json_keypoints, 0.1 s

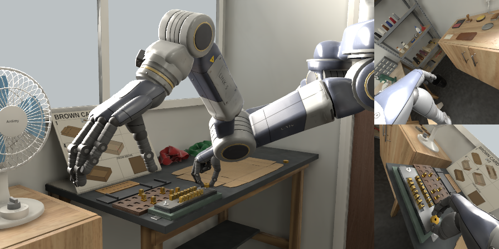R 447 -210 50, 0 1 -100, 100 6 0, 17, tips 14 31 124, 23 61 125, 7 64 125, -10 43 56, -22 42 51. L 522 456 263, 0 0 -100, -77 -64 0, 96, tips 15 12 123, 21 -106 124, 4 -106 125, -13 -107 122, -28 -104 102. Base. Camera 337 976 406, 15 -98 -13, -99 -15 1
{"right": {"points": [446.8, -210.2, 169.6, 428.4, -210.7, 49.6, 464.9, -208.5, 49.5], "thumb": [13.8, 30.7, 123.9], "index": [23.5, 60.9, 125.0], "middle": [6.9, 63.5, 125.3], "ring": [-10.3, 42.9, 55.9], "little": [-22.0, 41.6, 50.7]}, "left": {"points": [521.7, 456.2, 383.4, 477.2, 419.2, 263.4, 566.1, 493.7, 263.5], "thumb": [15.1, 12.0, 123.1], "index": [21.1, -105.6, 124.2], "middle": [4.0, -106.2, 125.3], "ring": [-12.5, -106.9, 121.5], "little": [-28.1, -104.4, 102.2]}, "base": [0.0, 0.0, 0.000]}

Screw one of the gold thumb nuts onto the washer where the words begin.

{"right": {"points": [445.9, -209.8, 169.2, 435.6, -206.8, 49.2, 456.1, -213.7, 49.2], "thumb": [16.4, 39.7, 121.9], "index": [22.7, 56.3, 123.7], "middle": [6.1, 55.2, 122.3], "ring": [-10.4, 43.2, 55.8], "little": [-21.5, 41.4, 51.0]}, "left": {"points": [522.0, 456.0, 383.4, 477.4, 419.0, 263.4, 566.3, 493.5, 263.5]}}
